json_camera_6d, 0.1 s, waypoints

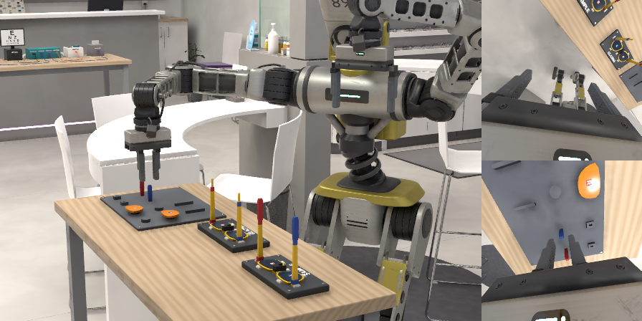R -236 39 2069, 1 97 23, -89 11 -44, 26. L 254 -117 1669, 0 97 23, -86 -11 49, 110. Camera 583, 0 -97 -23
{"right": {"position": [-0.236, 0.039, 2.069], "rotation": [0.450, 0.200, -0.871, -0.893, 0.107, -0.437], "gripper": 0.026}, "left": {"position": [0.254, -0.117, 1.669], "rotation": [-0.504, 0.201, -0.840, -0.864, -0.113, 0.491], "gripper": 0.110}}

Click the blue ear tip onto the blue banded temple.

{"right": {"position": [-0.236, 0.041, 2.069], "rotation": [0.445, 0.210, -0.871, -0.895, 0.107, -0.432], "gripper": 0.026}, "left": {"position": [0.254, -0.117, 1.669], "rotation": [-0.497, 0.202, -0.844, -0.868, -0.111, 0.485], "gripper": 0.110}}
